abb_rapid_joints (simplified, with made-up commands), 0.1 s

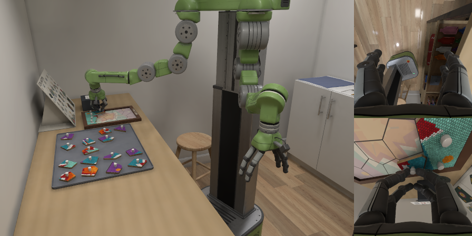R joints 44 16 47 29 3 -103 21, 387 -664 49, -27 -42 -87, 85 -53 0, 8, tips 18 -11 147, 18 12 147, -18 8 145, -18 -7 145. L joints 46 -27 75 65 121 147 -127, 336 464 97, 0 0 -100, 93 -36 0, 126, tips 18 74 147, 18 -74 147, -18 -74 147, -18 74 147. Torso joints 716. Base. Camera 1063 881 601, -60 -71 -37, -76 65 -1
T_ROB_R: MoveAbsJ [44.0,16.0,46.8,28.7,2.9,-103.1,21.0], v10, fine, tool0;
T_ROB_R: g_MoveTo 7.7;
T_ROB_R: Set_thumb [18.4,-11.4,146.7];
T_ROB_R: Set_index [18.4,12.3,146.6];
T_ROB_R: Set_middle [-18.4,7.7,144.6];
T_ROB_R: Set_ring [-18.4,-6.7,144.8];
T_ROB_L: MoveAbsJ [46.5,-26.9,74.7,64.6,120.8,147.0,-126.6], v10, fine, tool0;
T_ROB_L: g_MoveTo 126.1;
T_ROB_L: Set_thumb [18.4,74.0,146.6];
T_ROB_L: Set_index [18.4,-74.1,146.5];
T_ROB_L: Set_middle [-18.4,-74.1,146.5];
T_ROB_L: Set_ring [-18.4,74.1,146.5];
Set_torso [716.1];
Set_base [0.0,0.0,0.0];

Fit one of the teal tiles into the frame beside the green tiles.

T_ROB_R: MoveAbsJ [44.0,17.6,45.2,27.8,2.4,-102.1,21.0], v80, fine, tool0;
T_ROB_R: g_MoveTo 0.0;
T_ROB_R: Set_thumb [18.4,-6.3,144.9];
T_ROB_R: Set_index [18.4,4.7,144.0];
T_ROB_R: Set_middle [-18.4,6.4,144.1];
T_ROB_R: Set_ring [-18.4,-6.4,143.8];
Set_base [0.1,-0.2,0.0];
